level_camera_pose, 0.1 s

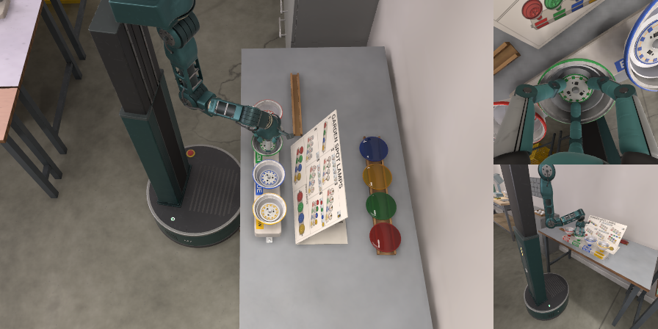R 40 1620 959, 0 100 -1, -87 0 -48, 43, tips 0 -26 152, 26 15 153, -29 17 153. Base. Camera 1741, -2 88 47, 100 3 0
R510905490500600499413500452043t500500500i500500500m500500500 B500500500

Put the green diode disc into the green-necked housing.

R510905490501600499413500452029t500502499i495497498m504498499
